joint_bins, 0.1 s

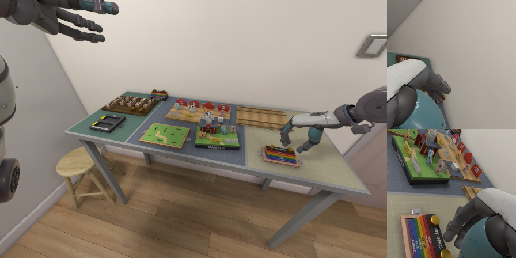R joints 131 73 -100 112 93 -50 -5, 698 -319 64, 0 -1 -100, 74 68 -1, 28, tips 22 34 153, 34 82 154, 9 83 154. L joints 87 48 -2 136 48 -105 133, 657 299 446, 76 -62 -21, -54 -77 33, 119, tips 21 14 152, 30 -130 154, 6 -130 154. Torso joints 330. Base. Camera 250 12 453, 78 11 -62, 14 -99 0

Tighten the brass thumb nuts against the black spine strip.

126 124 130 119 149 120 90 60 128 128 128 128 128 128 128 128 128 127 128 128 128 128 128 128 255 128 128 128 128 128 128 128 128 128 129 128 128 128
